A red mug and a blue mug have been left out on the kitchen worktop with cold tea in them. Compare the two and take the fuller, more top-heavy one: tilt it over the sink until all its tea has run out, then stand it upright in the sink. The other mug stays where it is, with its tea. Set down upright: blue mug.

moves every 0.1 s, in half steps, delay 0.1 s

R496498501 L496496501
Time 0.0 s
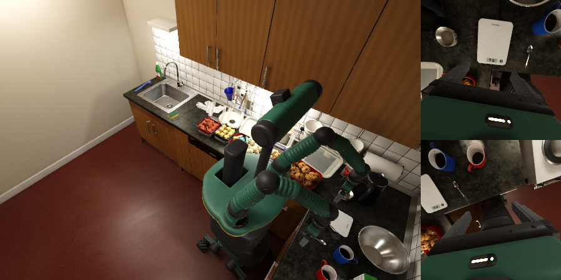C546 R626785351500600500428500431110e557682366 L703800417500600500428500431110e641687434

hold
Re497502484
Re497504474
Re495504470
Re495504470
Re495506468
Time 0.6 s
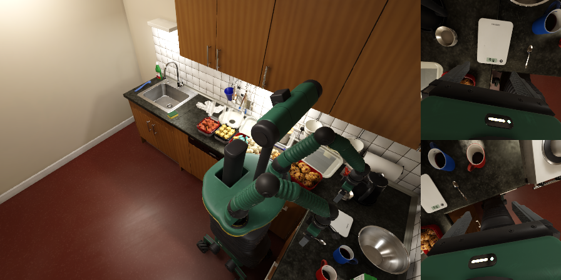C546 R626785351499600500428500431110e556683362 L703800417500600500428500431110e641687434

Re496508464
Re494510458
Re495512454 L498496499
Re495516447
R499500498e496520445
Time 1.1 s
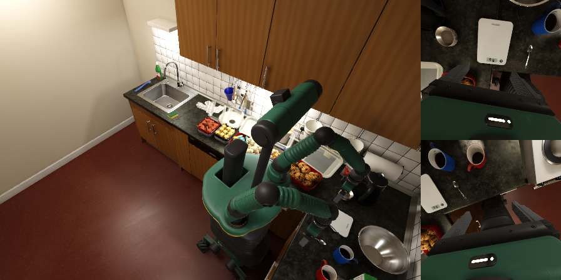C546 R626785351499600500428500431110e554685352 L703800417500600500428500431110e641687434

R508506498499496496500e503518460
R523516500495492491500e514514477
R548534499491486484500
R568548499489482478500
R584560496486478473500
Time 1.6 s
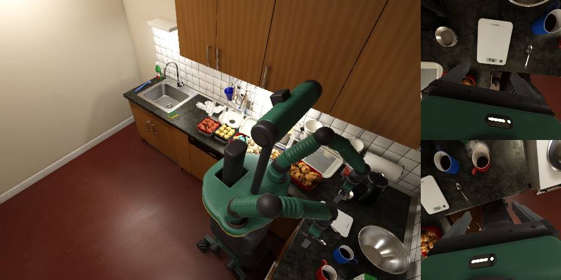C546 R631789350505600497432501427110e557689343 L703800417500600500428500431110e641687434

R591564496485474471500 L498498501
R593564498485472469500
R595564497484472467500
R593564498482474468500e567536508
R593562498482474468500
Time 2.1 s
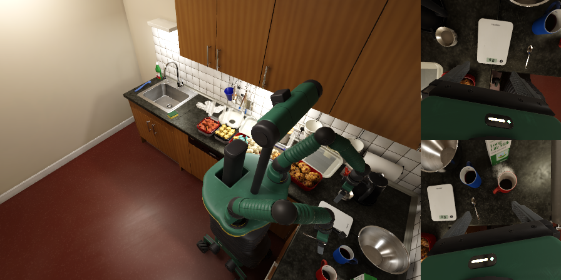C546 R655806349530595489450506413110e572697341 L703800417500600500428500431110e641687434

R591562496485474469500
R585562498485474471500e567554509
R574564497485474471500e556574477
R566562497486476473500
R549548496489482478500
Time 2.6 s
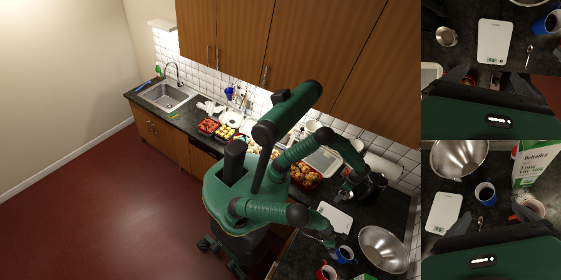C546 R676822349553584486470503405110e589710342 L703800417500600500428500431110e641687434

R530532495493490483500
R512514497497494488500
hold
R498496499
hold
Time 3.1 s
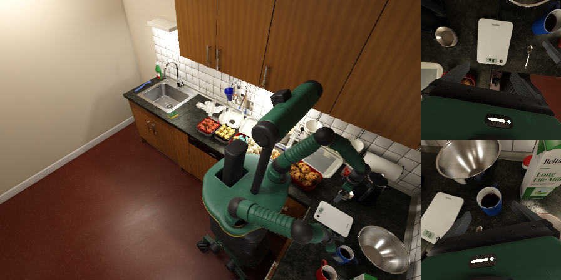C546 R686832348566574488482500402110e593724333 L703800417500600500428500431110e640687434

hold
hold
hold
R494494500
hold
hold
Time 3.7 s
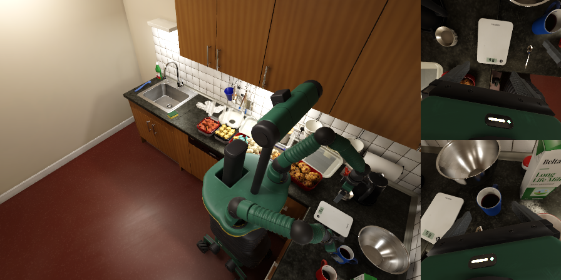C546 R686832348566574488482500402110e592724333 L703800417500600500428500431110e641687434

hold
R506506498
R515516496
R529534493
R543548491
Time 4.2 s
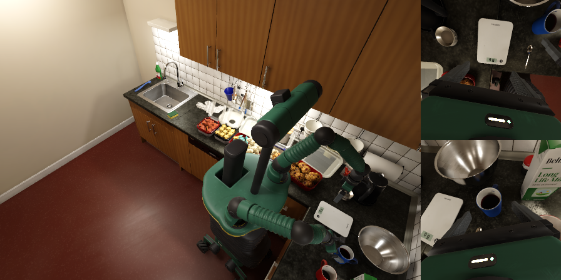C546 R688834347566574488482500402110e594726333 L703800417500600500428500431110e641687434

R552556491
R552554491
R544548493
R534538494
R524524495
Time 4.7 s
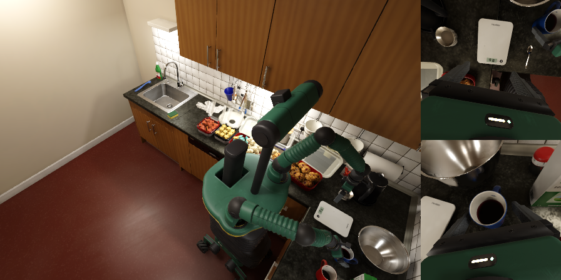C546 R701849345566574488482500402110e602741337 L703800417500600500428500431110e640687434

R513512496
R504504499
hold
hold
hold
R498496499500500500460
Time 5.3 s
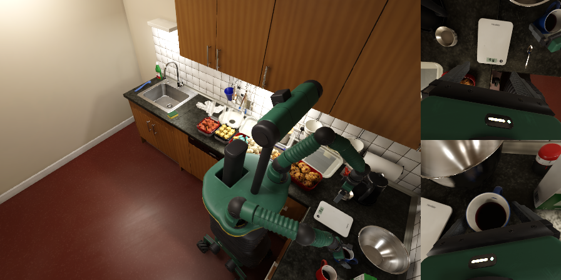C546 R704852345566574488482500402110e604746339 L703800417500600500428500431110e640687434

R498496499500500500460
R498496501500500500460
R496496501500500500460
R496496499500500500490
R496496499500500500490
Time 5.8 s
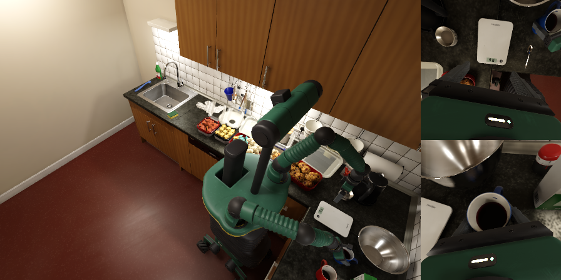C546 R704852345566574488482500402078e605746339 L703800417500600500428500431110e640687434

R496494501500500500490
R496488501e502490508
R496478499e503482510
R496458499e498466509
R491444498e494454508
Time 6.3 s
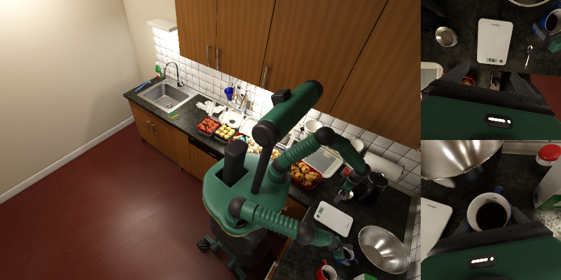C546 R704851345566574488482500402078e605744340 L703800417500600500428500431110e640687434

R478426496500502500500e484436503
R464416492e474428495
R448418486499506498500e463424488
R434428482499508498500
R422438477500508500500
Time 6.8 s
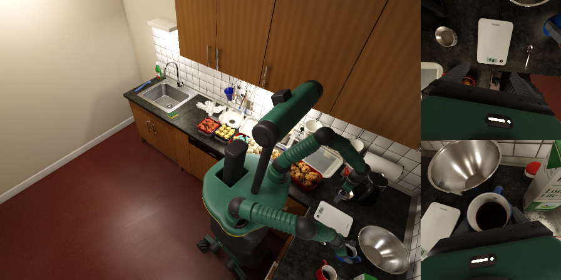C546 R700835343566574487481500402078e599728339 L703800417500600500428500431110e640687434

R416448475500508500500
R416454475500508500500
R419460478500508500500
R430466481500506500500
R441472484500506500500
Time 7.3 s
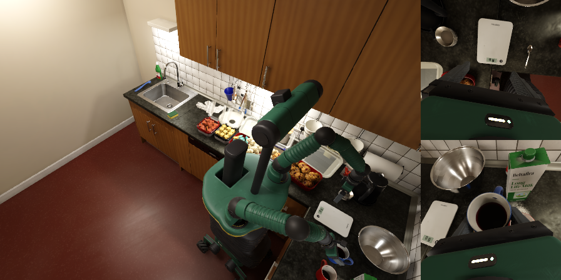C546 R678821337565574482473500404078e584712332 L703800417500600500428500431110e641687434

R459480489
R473486493500502500500
R486490496
hold
hold
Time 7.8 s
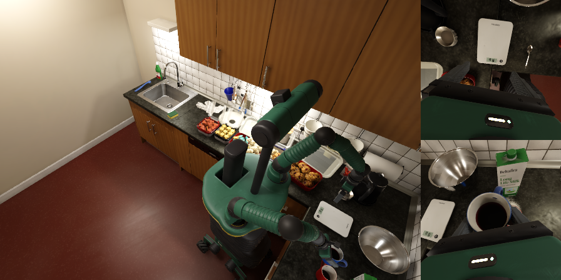C546 R669817334564574480471500404078e577707331 L703800417500600500428500431110e641687434

hold
B498500501
B495499502
B490499503
B486499504
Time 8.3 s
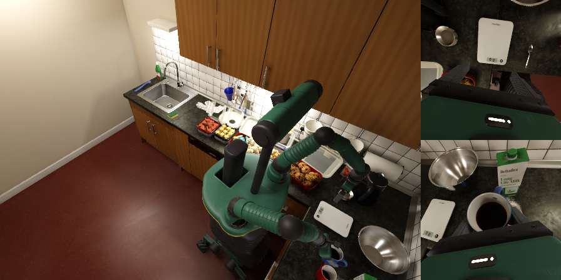C546 R669818335564574481471500404078e576707332 L703800418500600500428500431110e640687435

B482499505
B479498506
B475497508
B471497509
B467497510
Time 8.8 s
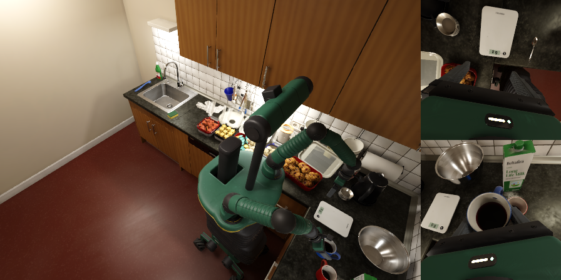C546 R663818344564574482473500404078e570707339 L695800428500600500429500429110e632686444

B464496511
B460496512
B457496513
B454495514
B451494515
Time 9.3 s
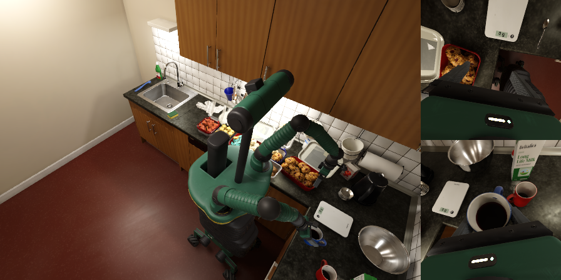C546 R650818362565574485477500403078e558707352 L678800447500600500433500426110e615686460

B448494516
B445494517
B442494518
B440494519
B438494519
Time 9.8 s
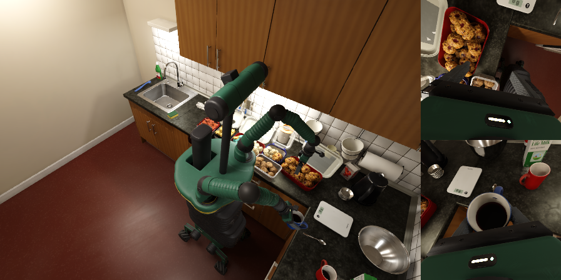C546 R631818386566574489483500401078e539707371 L654800472500600500437500422110e589686482

B435493520
B433493520
B432493521
B430492521
B429492522
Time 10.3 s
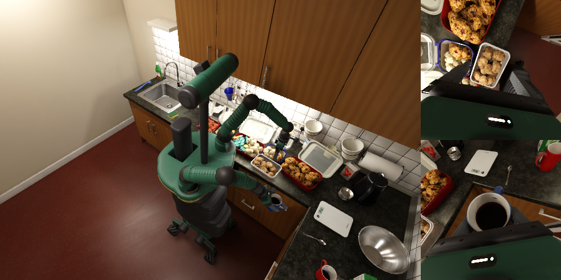C546 R605818414567574494491500400078e515707392 L621800502500600500444500417110e557686506

B428492522
B427492523
B426491523
B425491523
B425492523
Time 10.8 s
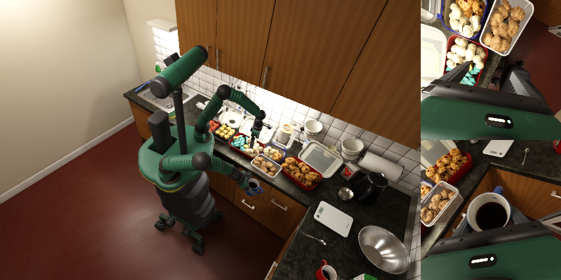C546 R574818443567574500499500400078e487707413 L583800532500600500451500413110e518686531

B425492523
B426492523
B426492523
B426492522
B427492522
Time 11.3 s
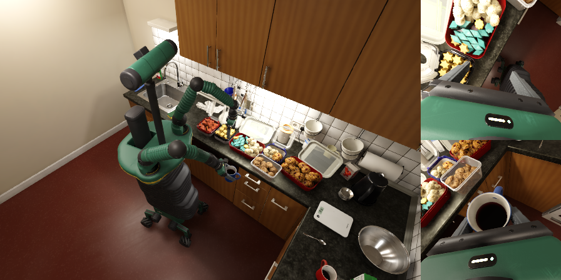C546 R540817470567574506508500400078e455707432 L541800559500600500459500409110e476687552

B428492522
B429492522
B430492521
B432492521
B434493521
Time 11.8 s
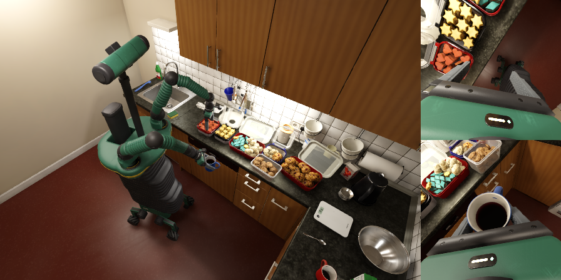C546 R505817493566574511516500401078e424707448 L498800582500600500466500406110e434687569

B436493520
B438493519
B440494518
B443494517
B445494517
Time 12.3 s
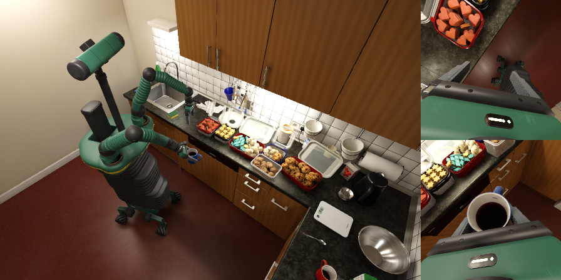C546 R472817510565574516524500403078e395707460 L459800599500600500474500404110e396687582

B448494516
B451495515
B455495514
B458496513
B461496512
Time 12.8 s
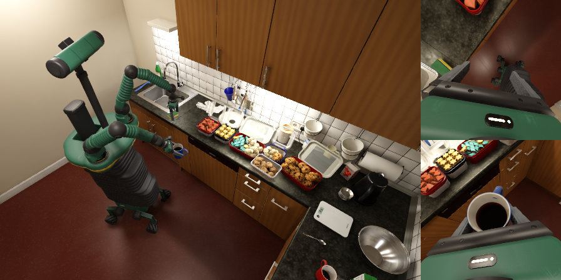C546 R445817523564574520530500404078e371707467 L426800610500600500479500402110e365687589

B464497511
B468497510
B471497509
B475497507
B479498506
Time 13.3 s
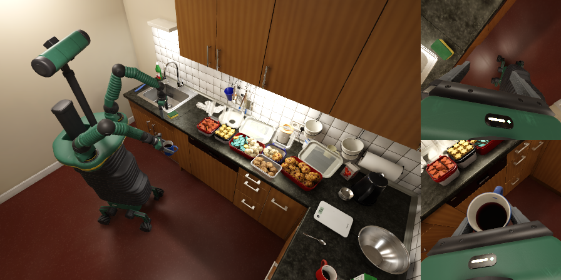C546 R426817530563574522534500406078e355707472 L404800617500600500483500401110e344687593

B483499505
B487499504
B491499503
B495499502
B499501502
